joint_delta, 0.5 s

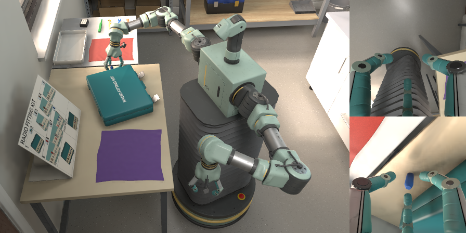R joints 74 90 -84 86 -113 79 66, 401 -635 37, 23 -3 -97, 3 100 -3, 53, tips 0 -35 147, 30 17 147, -30 17 146. L joints 110 77 -94 124 -121 124 -2, 354 385 174, 0 0 -100, 100 -10 0, 64, tips 0 40 147, 34 -20 147, -34 -20 147. Torso joints 296. Base. Camera 760 909 1259, -31 -61 -73, -90 44 2

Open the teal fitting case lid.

R546565570598530595370500t500501500i500500500m499500500 L500500500501500500500501t500500500i500500500m500500500 B500500500
